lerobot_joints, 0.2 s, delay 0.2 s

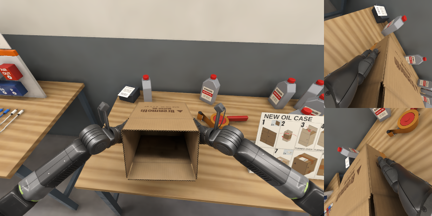R joints 28 42 -46 115 35 -50 134, 475 -69 983, 30 91 -27, 65 -40 -65, 31, tips 55 104 74, 27 144 96, 4 155 100, -18 146 96, -40 123 85. L joints 25 39 -40 115 37 -52 128, 477 69 985, 28 -92 -27, -66 -39 65, 31, tips 55 -104 74, 27 -145 95, 5 -155 100, -18 -146 96, -40 -123 85. Torso joints 387. Base. Head 0 43. Camera 74 0 1483, 72 0 -69, 0 -100 0
{"right_j1.pos": 27.7, "right_j2.pos": 41.6, "right_j3.pos": -46.0, "right_j4.pos": 115.2, "right_j5.pos": 35.0, "right_j6.pos": -50.2, "right_j7.pos": 133.8, "right_grip.pos": 32, "right_thumb_x.pos": 55.3, "right_thumb_y.pos": 103.6, "right_thumb_z.pos": 74.4, "right_index_x.pos": 26.8, "right_index_y.pos": 144.2, "right_index_z.pos": 96.1, "right_middle_x.pos": 4.4, "right_middle_y.pos": 154.8, "right_middle_z.pos": 99.7, "right_ring_x.pos": -17.9, "right_ring_y.pos": 146.3, "right_ring_z.pos": 95.8, "right_little_x.pos": -39.8, "right_little_y.pos": 123.1, "right_little_z.pos": 85.2, "left_j1.pos": 24.5, "left_j2.pos": 38.7, "left_j3.pos": -40.5, "left_j4.pos": 114.6, "left_j5.pos": 36.9, "left_j6.pos": -52.2, "left_j7.pos": 127.8, "left_grip.pos": 32, "left_thumb_x.pos": 55.3, "left_thumb_y.pos": -103.7, "left_thumb_z.pos": 74.4, "left_index_x.pos": 26.8, "left_index_y.pos": -144.6, "left_index_z.pos": 94.9, "left_middle_x.pos": 4.5, "left_middle_y.pos": -155.3, "left_middle_z.pos": 100.0, "left_ring_x.pos": -17.6, "left_ring_y.pos": -146.1, "left_ring_z.pos": 96.1, "left_little_x.pos": -40.1, "left_little_y.pos": -123.2, "left_little_z.pos": 85.2, "t1.pos": 386.6, "forward.pos": 0.0, "left.pos": 0.0, "turn_left.pos": 0.0, "pan.pos": -0.1, "tilt.pos": 43.5}

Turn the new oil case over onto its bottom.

{"right_j1.pos": 41.3, "right_j2.pos": 39.2, "right_j3.pos": -47.6, "right_j4.pos": 107.7, "right_j5.pos": 58.4, "right_j6.pos": -65.2, "right_j7.pos": 132.7, "right_grip.pos": 28, "right_thumb_x.pos": 56.0, "right_thumb_y.pos": 103.7, "right_thumb_z.pos": 73.7, "right_index_x.pos": 26.7, "right_index_y.pos": 142.1, "right_index_z.pos": 98.6, "right_middle_x.pos": 5.5, "right_middle_y.pos": 148.9, "right_middle_z.pos": 106.9, "right_ring_x.pos": -16.7, "right_ring_y.pos": 141.1, "right_ring_z.pos": 101.7, "right_little_x.pos": -39.3, "right_little_y.pos": 122.9, "right_little_z.pos": 85.3, "left_j1.pos": 37.5, "left_j2.pos": 35.8, "left_j3.pos": -41.3, "left_j4.pos": 107.0, "left_j5.pos": 57.4, "left_j6.pos": -69.2, "left_j7.pos": 127.9, "left_grip.pos": 16, "left_thumb_x.pos": 54.3, "left_thumb_y.pos": -103.9, "left_thumb_z.pos": 75.3, "left_index_x.pos": 26.8, "left_index_y.pos": -140.6, "left_index_z.pos": 99.9, "left_middle_x.pos": 4.6, "left_middle_y.pos": -149.3, "left_middle_z.pos": 106.0, "left_ring_x.pos": -17.6, "left_ring_y.pos": -142.1, "left_ring_z.pos": 100.1, "left_little_x.pos": -40.1, "left_little_y.pos": -123.3, "left_little_z.pos": 85.4, "t1.pos": 386.9, "forward.pos": 0.0, "left.pos": 0.0, "turn_left.pos": 0.0, "pan.pos": -0.2, "tilt.pos": 43.5}
